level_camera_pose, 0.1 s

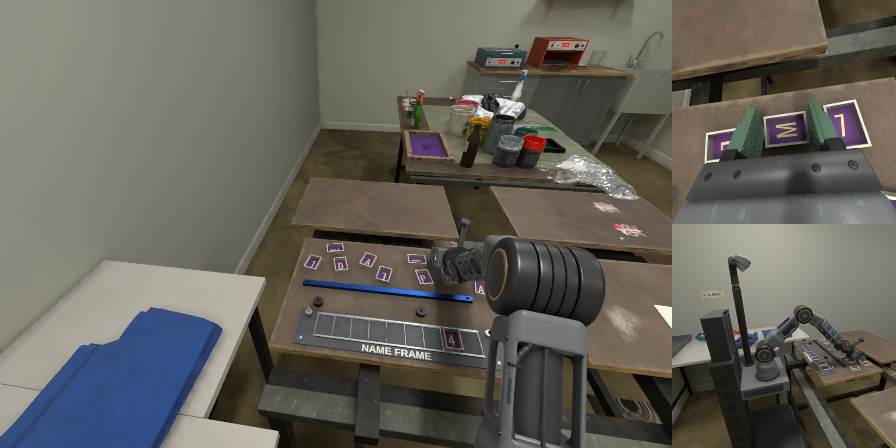R 329 599 630, 9 58 81, 99 0 -11, 55. Base. Head 9 37. Camera 628, 0 61 79, 100 0 0
R582650408509558581599500489055 B500500500 E500500

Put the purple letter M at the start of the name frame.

R582650408509558581599500488049 E499500
